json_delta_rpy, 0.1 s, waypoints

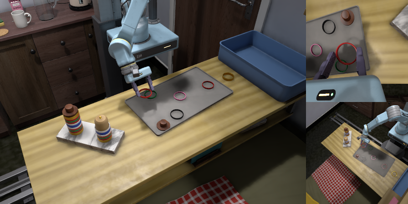R 540 -239 102, 60 4 -80, 7 -100 0, 55. Base. Camera 1245 -585 775, -64 37 -68, 51 86 -2

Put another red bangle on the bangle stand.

{"arm": {"position": {"x": 6.4, "y": -27.5, "z": 8.5}, "rotation": {"roll": 0.0, "pitch": 0.0, "yaw": -4.8}, "grip": 0.68}, "base": {"forward": 0.0, "left": 0.2, "turn_left": 0.0}}
